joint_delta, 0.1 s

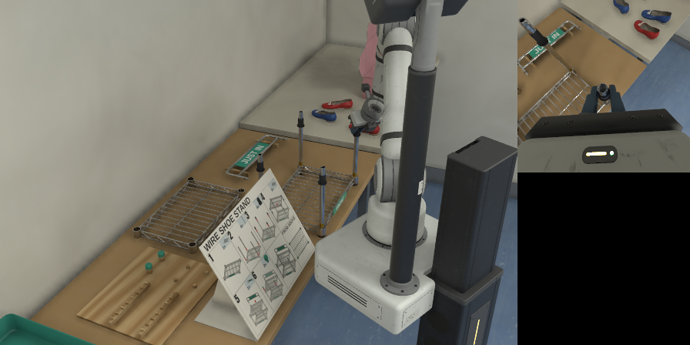R joints 45 37 114 120 18 40, 539 -392 225, 61 -23 -76, -35 -94 0, 20. Torso joints 592. Base. Camera -720 1080 1196, 67 -54 -51, -65 -76 -3

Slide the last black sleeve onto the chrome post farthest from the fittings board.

R500508499517503482495 B500500500
